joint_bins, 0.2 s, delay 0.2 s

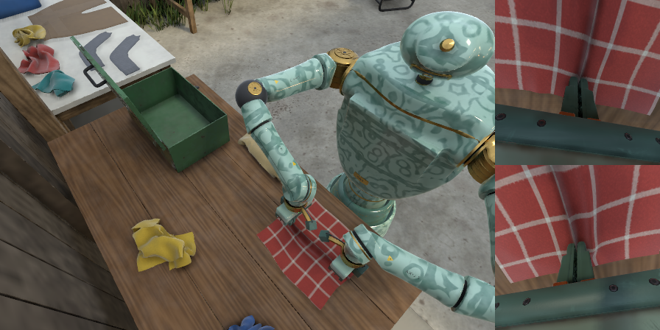R joints 106 17 -116 104 -113 77 -25, 444 -50 13, 0 0 -100, 100 -1 0, 2. L joints 87 41 -94 114 105 -100 15, 440 158 13, 0 1 -100, -100 0 0, 2. Torso joints 254. Base. Camera 789 175 863, -36 -47 -81, -78 63 -2

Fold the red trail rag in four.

140 131 134 132 138 137 119 1 144 128 130 128 150 119 131 0 128 128 128 128
